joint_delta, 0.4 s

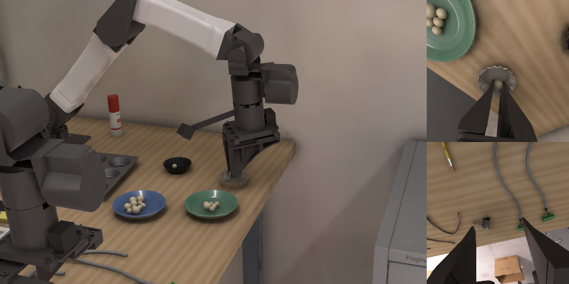R joints 0 22 78 77 89 4, 399 -296 122, 5 2 -100, 6 100 2, 75. L joints 1 41 69 67 93 37, 481 274 27, 5 4 -100, -58 81 1, 13. Camera 906 -900 667, -33 85 -42, 94 35 -4

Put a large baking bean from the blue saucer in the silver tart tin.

L501502529466498500506
